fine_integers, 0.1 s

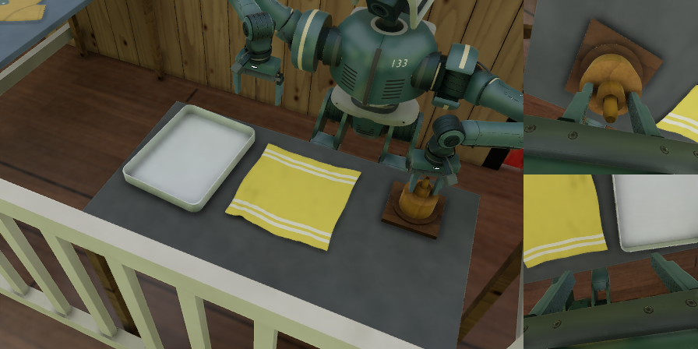R 315 -272 228, 0 0 -100, 0 -100 0, 110. L 345 225 102, 0 0 -100, 26 -97 0, 51. Base. Camera 1243 134 1051, -61 -25 -75, -40 92 2
31511,-27177,22788,-31407,0,0,11000,34459,22490,10183,-31123,-4094,49,5064,0,0,0

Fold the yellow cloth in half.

31502,-27182,22792,-31404,2,-2,11000,34462,22485,13423,-31122,-4094,50,5064,0,6,0
